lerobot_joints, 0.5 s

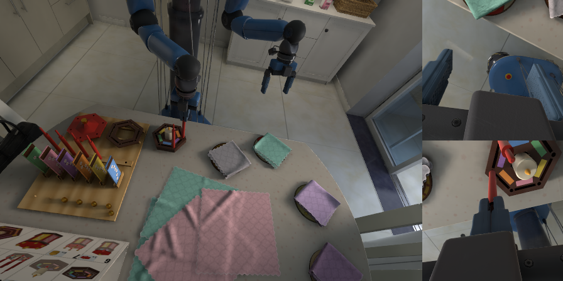R joints -25 7 93 0 -100 45, 443 -48 171, 0 0 -100, -35 -94 0, 5. L joints 29 -14 126 7 -99 -27, 365 340 243, 26 0 -97, 0 -100 0, 94. Torso joints 816. Base. Camera 965 -120 768, -55 22 -81, 16 98 15
{"right_j1.pos": -24.8, "right_j2.pos": 6.9, "right_j3.pos": 93.3, "right_j4.pos": 0.0, "right_j5.pos": -100.2, "right_j6.pos": 45.5, "right_grip.pos": 5, "left_j1.pos": 28.6, "left_j2.pos": -13.5, "left_j3.pos": 126.4, "left_j4.pos": 7.2, "left_j5.pos": -99.5, "left_j6.pos": -26.8, "left_grip.pos": 100, "t1.pos": 816.4, "forward.pos": 0.0, "left.pos": 0.0, "turn_left.pos": 0.0}

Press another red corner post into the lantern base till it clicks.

{"right_j1.pos": -24.9, "right_j2.pos": 6.8, "right_j3.pos": 90.4, "right_j4.pos": 0.0, "right_j5.pos": -97.2, "right_j6.pos": 45.6, "right_grip.pos": 0, "left_j1.pos": 28.6, "left_j2.pos": -13.5, "left_j3.pos": 126.4, "left_j4.pos": 7.2, "left_j5.pos": -99.5, "left_j6.pos": -26.8, "left_grip.pos": 100, "t1.pos": 816.4, "forward.pos": 0.1, "left.pos": 0.0, "turn_left.pos": 0.0}
